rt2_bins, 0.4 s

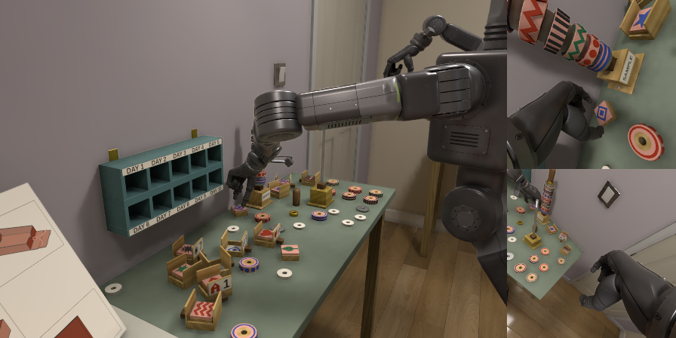R 422 -322 404, 0 0 -100, 87 50 0, 35, tips 15 13 124, 15 81 126, 6 43 74, -10 40 66, -22 39 59. L 583 302 53, 8 30 -95, -96 27 0, 36, tips 15 -12 124, 15 -81 126, 6 -43 75, -10 -41 66, -22 -39 60. Base. Camera -317 993 499, 73 -61 -29, -64 -77 -1

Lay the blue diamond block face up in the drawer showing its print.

0 128 128 128 128 128 128 162 128 128 128 128 128 128 128 128 128 128 128 128 128 128 128 129 128 106 128 128 128 160 128 128 128 128 128 128 128 128 128 128 128 128 128 128 128 128 128 128
